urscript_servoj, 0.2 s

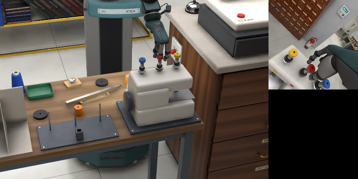R joints -15 34 86 23 0, 693 182 267, 0 0 -100, 97 26 -1, 8, tips 1 30 125, 29 63 126, 7 45 69. Torso joints 641. Camera 2134 -45 1090, -83 7 -56, 8 100 2
servoj([-0.2565, 0.5960, 1.5093, 0.3960, -0.0040])
rq_move(232)
set_thumb([0.001, 0.030, 0.125])
set_index([0.029, 0.063, 0.126])
set_middle([0.007, 0.045, 0.069])
set_torso([0.641])

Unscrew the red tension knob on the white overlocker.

servoj([-0.2562, 0.5973, 1.5083, 0.3956, -0.0044])
rq_move(209)
set_thumb([0.017, 0.024, 0.125])
set_index([0.014, 0.069, 0.126])
